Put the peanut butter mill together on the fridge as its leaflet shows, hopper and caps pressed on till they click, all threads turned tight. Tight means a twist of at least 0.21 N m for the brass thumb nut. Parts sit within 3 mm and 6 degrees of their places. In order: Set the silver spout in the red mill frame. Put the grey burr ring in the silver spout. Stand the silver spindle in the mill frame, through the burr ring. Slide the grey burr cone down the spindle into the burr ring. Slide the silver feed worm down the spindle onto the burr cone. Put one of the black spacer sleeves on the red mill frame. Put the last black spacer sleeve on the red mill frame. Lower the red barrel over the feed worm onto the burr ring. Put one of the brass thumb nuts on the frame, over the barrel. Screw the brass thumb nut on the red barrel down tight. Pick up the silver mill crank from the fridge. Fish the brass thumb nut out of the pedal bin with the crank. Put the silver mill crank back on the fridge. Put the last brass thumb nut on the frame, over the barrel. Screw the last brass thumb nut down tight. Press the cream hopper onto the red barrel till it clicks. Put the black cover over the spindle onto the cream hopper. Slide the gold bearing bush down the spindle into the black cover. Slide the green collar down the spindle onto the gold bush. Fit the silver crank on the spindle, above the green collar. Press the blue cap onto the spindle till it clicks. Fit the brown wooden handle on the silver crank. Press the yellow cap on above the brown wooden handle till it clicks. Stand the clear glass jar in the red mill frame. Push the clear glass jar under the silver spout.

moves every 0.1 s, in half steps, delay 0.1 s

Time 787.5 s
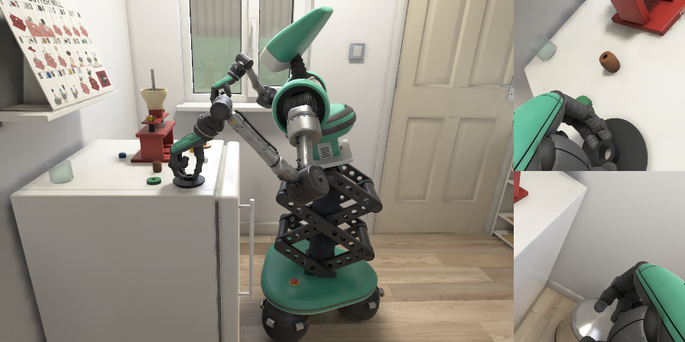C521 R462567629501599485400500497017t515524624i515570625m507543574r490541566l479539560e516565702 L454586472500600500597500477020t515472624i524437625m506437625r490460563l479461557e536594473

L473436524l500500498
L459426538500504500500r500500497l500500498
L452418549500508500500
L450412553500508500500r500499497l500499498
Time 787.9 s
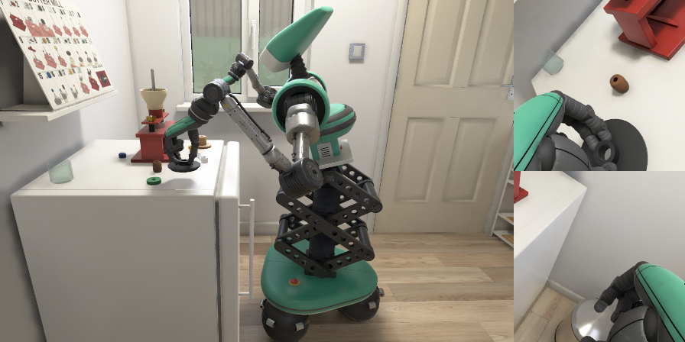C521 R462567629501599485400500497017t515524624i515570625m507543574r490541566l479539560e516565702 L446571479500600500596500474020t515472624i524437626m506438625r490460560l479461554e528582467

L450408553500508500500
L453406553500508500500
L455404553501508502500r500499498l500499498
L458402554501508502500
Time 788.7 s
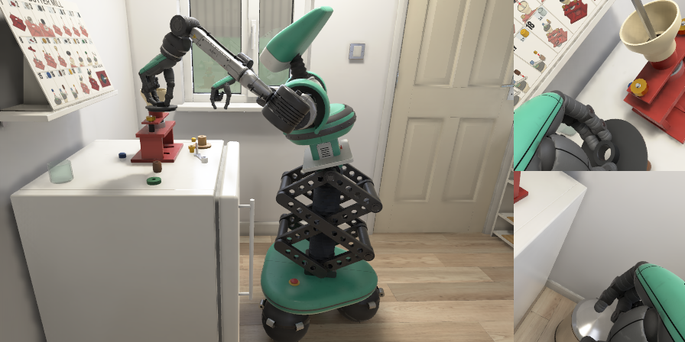C521 R462567629501599486400500497017t515524624i515570625m507543574r490541566l479539560e516565702 L430536499502600499593498464020t515472624i524437626m506438625r490458556l478458551e517529466

L469408570501508502500
L468416576501508502500
L469426586501508502500
L468444595501508502500
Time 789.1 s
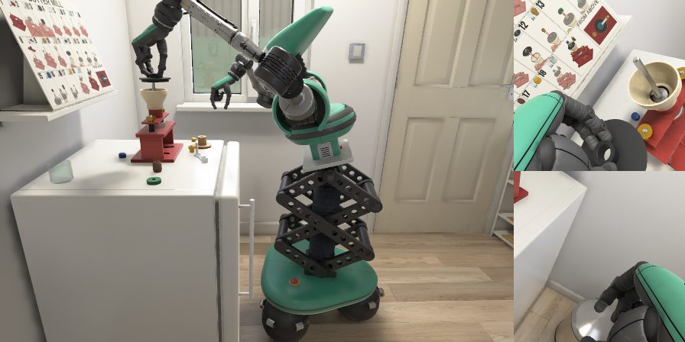C521 R462567629501599486400500497017t515524624i515570625m507543574r490541566l479539560e516565702 L423518513501600500591499458020t515472624i524437625m505438625r490458556l478458551e510511478

L466460601500508503500
L467480597501506502500
L473494588501504502500
L480502562501502502500
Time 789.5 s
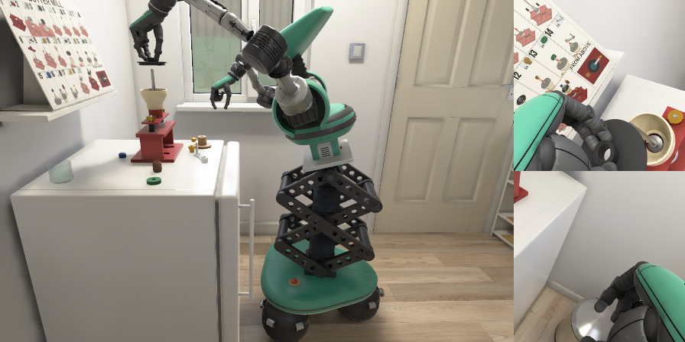C521 R462567629501599485400500497017t515524624i515570625m507543574r490541566l479539560e516565702 L417512533501600500589499454020t515472624i524437625m505438625r490458556l478458551e503503490

L491502530
hold
L500498497
Lt501482495r500499500
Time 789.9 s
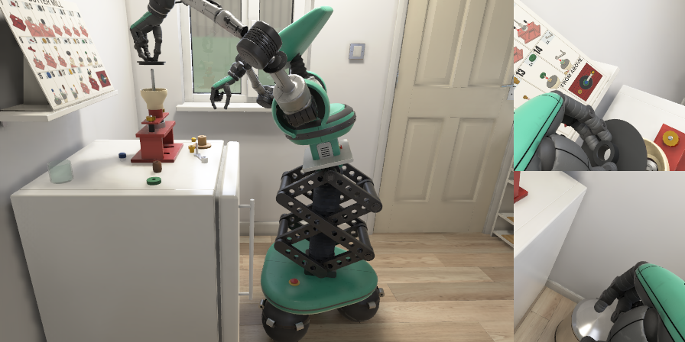C521 R462567629501599485400500497017t515524624i515570625m507543574r490541566l479539560e516565702 L415512539501600500588499453020t515472624i524437625m505438625r490458556l478458551e502502492

hold
L501502502
L501516502504500499500
L500536500507500499500
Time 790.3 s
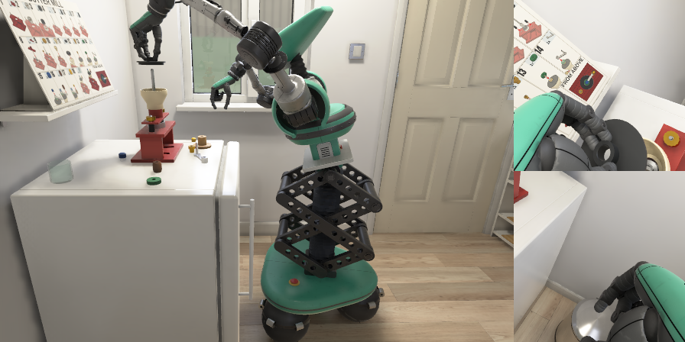C521 R462567629501599485400500497017t515524624i515570625m507543574r490541566l479539560e516565702 L415512539500600500588500453020t515472624i524437625m505438625r490457556l478458551e502502491

L499560498
L499572498503500500500
L501570502
L501556502
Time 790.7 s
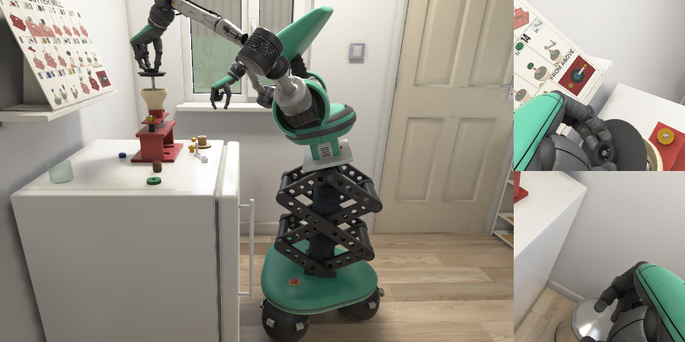C521 R462567629501599485400500497017t515524624i515570625m507543574r490541566l479539560e516565702 L415524539501600503588501453020t515472624i524437625m505438625r490457556l478458551e503508485

L501532502
hold
hold
hold
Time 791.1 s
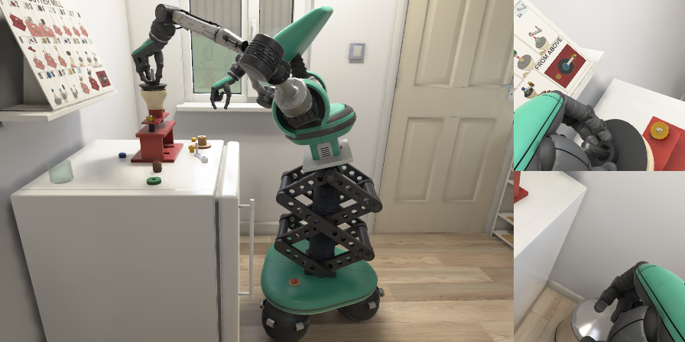C521 R462567629501599485400500497017t515524624i515570625m507543574r490541566l479539560e516565702 L415530540501600504588501453020t515472624i524437625m505438625r490457556l478458551e503509483

L502506499
L502514499
L502518499
L502514499501500502500
